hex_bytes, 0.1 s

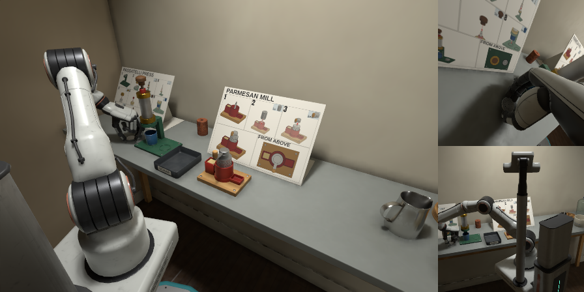R -444 547 1028, 0 100 -1, 96 1 28, 35, tips 21 38 176, 34 94 178, 9 94 178, -14 57 84, -30 58 76. Base. Camera 1388, -1 51 86, 100 1 0

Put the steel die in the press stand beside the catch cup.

7FF7FC730800800800D9F8008008008008008008008008008018047F17FD8067F4800800800
